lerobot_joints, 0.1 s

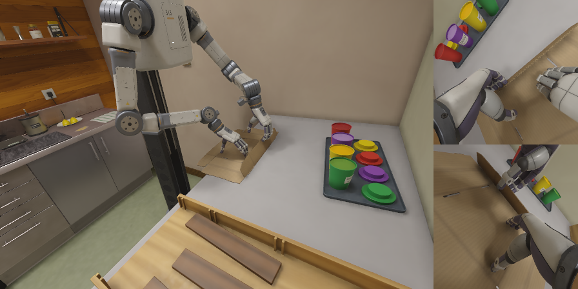R joints -12 14 -44 100 -25 -55 48, 333 -42 17, -1 -1 -100, 99 13 -1, 96, tips 15 -12 123, 21 106 124, 4 106 125, -13 107 122, -28 104 102. L joints 30 21 -66 91 25 -74 44, 432 41 74, -34 10 -94, -89 27 35, 68, tips 15 -6 124, 21 -89 125, 4 -88 125, -13 -88 122, -27 -90 109. Torso joints 906. Base. Camera 609 -816 512, -37 80 -48, 93 36 -13
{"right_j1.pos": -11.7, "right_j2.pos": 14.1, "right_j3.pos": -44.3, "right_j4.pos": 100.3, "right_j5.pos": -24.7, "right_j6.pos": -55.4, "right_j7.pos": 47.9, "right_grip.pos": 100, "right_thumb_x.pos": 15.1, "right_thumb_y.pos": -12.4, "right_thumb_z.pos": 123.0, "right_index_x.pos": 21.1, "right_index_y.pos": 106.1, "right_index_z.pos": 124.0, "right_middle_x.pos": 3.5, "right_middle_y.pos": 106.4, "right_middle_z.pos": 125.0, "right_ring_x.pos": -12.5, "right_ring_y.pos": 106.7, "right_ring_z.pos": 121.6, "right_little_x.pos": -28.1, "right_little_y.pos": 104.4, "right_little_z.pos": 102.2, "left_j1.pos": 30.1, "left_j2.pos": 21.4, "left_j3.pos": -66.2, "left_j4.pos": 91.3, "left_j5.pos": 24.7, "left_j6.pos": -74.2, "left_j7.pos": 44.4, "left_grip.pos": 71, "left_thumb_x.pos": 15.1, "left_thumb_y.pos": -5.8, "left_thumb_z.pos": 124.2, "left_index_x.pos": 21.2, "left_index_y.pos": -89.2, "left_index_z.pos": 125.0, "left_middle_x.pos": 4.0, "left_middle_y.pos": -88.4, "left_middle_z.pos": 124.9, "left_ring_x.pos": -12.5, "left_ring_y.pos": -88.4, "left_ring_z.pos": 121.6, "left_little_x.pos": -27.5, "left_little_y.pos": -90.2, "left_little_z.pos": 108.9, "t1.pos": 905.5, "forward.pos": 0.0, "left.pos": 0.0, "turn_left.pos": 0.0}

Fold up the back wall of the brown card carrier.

{"right_j1.pos": -9.9, "right_j2.pos": 13.7, "right_j3.pos": -44.2, "right_j4.pos": 97.7, "right_j5.pos": -19.9, "right_j6.pos": -57.1, "right_j7.pos": 45.8, "right_grip.pos": 100, "right_thumb_x.pos": 14.9, "right_thumb_y.pos": -12.0, "right_thumb_z.pos": 123.1, "right_index_x.pos": 21.1, "right_index_y.pos": 106.0, "right_index_z.pos": 124.1, "right_middle_x.pos": 4.5, "right_middle_y.pos": 106.6, "right_middle_z.pos": 128.3, "right_ring_x.pos": -12.6, "right_ring_y.pos": 106.7, "right_ring_z.pos": 121.6, "right_little_x.pos": -28.1, "right_little_y.pos": 104.3, "right_little_z.pos": 102.2, "left_j1.pos": 25.9, "left_j2.pos": 24.0, "left_j3.pos": -67.5, "left_j4.pos": 94.4, "left_j5.pos": 18.8, "left_j6.pos": -69.9, "left_j7.pos": 47.3, "left_grip.pos": 55, "left_thumb_x.pos": 15.2, "left_thumb_y.pos": -5.7, "left_thumb_z.pos": 124.2, "left_index_x.pos": 21.2, "left_index_y.pos": -82.1, "left_index_z.pos": 125.1, "left_middle_x.pos": 4.1, "left_middle_y.pos": -86.1, "left_middle_z.pos": 124.6, "left_ring_x.pos": -12.5, "left_ring_y.pos": -88.4, "left_ring_z.pos": 121.6, "left_little_x.pos": -27.4, "left_little_y.pos": -90.4, "left_little_z.pos": 109.1, "t1.pos": 904.4, "forward.pos": 0.0, "left.pos": -0.1, "turn_left.pos": 0.0}
